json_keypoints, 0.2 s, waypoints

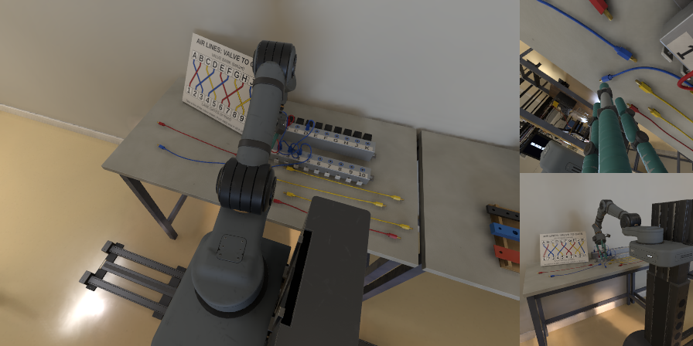R 156 -408 79, 11 62 -77, -16 -76 -63, 30. Base. Camera -36 100 801, 19 -54 -82, -95 -32 0
{"arm": {"points": [142.5, -482.8, 171.6, 159.7, -389.2, 94.4, 151.7, -427.0, 62.9]}, "base": [0.0, 0.0, 0.000]}

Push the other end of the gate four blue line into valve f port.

{"arm": {"points": [144.6, -481.6, 159.3, 161.3, -386.5, 83.8, 154.5, -424.0, 51.5]}}
